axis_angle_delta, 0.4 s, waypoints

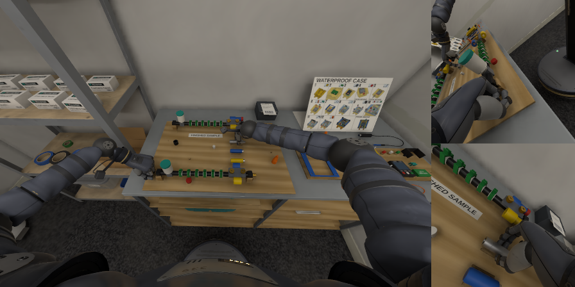R 653 -106 30, 0 0 -100, 100 0 0, 17, tips 15 31 124, 24 63 126, 6 63 126, -9 40 61, -21 40 55. L 434 317 19, 0 0 -100, 0 100 0, 0, tips 35 -65 102, 20 -42 64, 6 -41 64, -10 -37 59, -22 -37 55. Base. Head 2 50. Camera 128 3 631, 64 2 -77, 3 -100 0

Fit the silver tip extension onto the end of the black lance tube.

right position: -2.6 -1.4 4.9; rotation: 0.63 -0.37 -0.69 0.5; gripper: 0.3; thumb: 0.2 2.0 -0.7; index: -0.2 -1.1 -0.3; middle: 0.0 -1.1 -0.4; ring: -0.1 0.1 -0.3; little: 0.0 0.1 -0.2
left position: 0.0 -0.7 -0.3; rotation: -0.17 0.12 0.98 0.3; thumb: 0.0 -0.1 0.0; index: 0.0 0.0 0.0; middle: 0.0 0.0 0.0; ring: 0.0 0.0 0.0; little: 0.1 0.0 0.0
head: 0.1 0.0
